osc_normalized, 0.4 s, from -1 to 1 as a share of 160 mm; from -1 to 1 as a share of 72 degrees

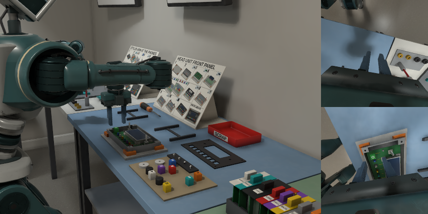R 380 -5 76, 1 0 -100, 98 -21 1, 44. L 401 354 130, -1 0 -100, 19 98 0, 23. Base. Camera -311 -1129 507, 61 75 -27, 78 -63 0

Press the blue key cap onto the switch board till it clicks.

[-0.014, -0.539, 0.043, 0.002, 0.004, 0.010, 0.20, 0.000, 0.000, 0.000, 0.000, 0.000, 0.000, 0.58, 0.000, 0.000, 0.000]
